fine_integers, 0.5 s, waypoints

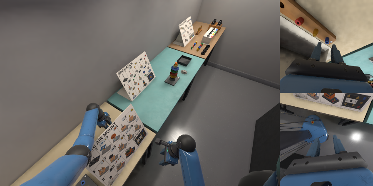R 302 -151 1013, 5 30 -95, 95 -31 -5, 44. L 582 158 899, -6 -30 -95, 98 -19 0, 34. Base. Camera 109 -8 1765, 67 -7 -74, -11 -99 0
30218,-15125,101275,-23559,-16966,-3266,4373,58197,15844,89876,22625,18605,-3529,3375,0,0,0

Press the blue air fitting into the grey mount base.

30237,-15177,101256,-23555,-16962,-3268,4373,58162,15527,87780,22723,18515,-3473,3375,1,4,1
